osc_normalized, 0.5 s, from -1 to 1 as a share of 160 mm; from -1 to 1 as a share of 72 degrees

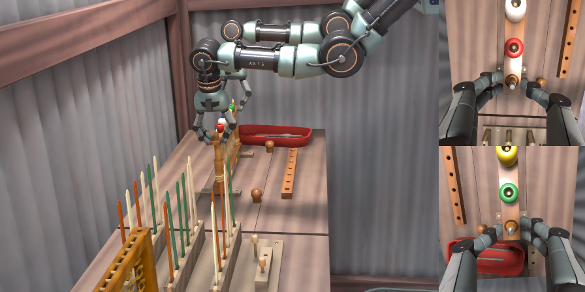R 618 -149 168, 1 22 -98, 100 0 1, 24, tips 0 -21 145, 12 19 147, -12 19 146. L 618 145 170, 1 -22 -98, -100 0 -1, 24, tips 0 21 145, 12 -20 147, -12 -20 146. Base. Camera 346 1371 613, 20 -92 -35, -98 -19 -7

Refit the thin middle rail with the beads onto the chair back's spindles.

[0.000, -0.003, -0.211, 0.000, 0.000, 0.000, 0.86, 0.000, 0.000, 0.000, 0.000, 0.000, 0.000, 0.000, 0.000, 0.000, 0.004, -0.001, -0.211, 0.000, 0.000, 0.000, 0.86, 0.000, 0.000, 0.000, 0.000, 0.000, 0.000, 0.000, 0.000, 0.000, 0.000, 0.000, 0.000]
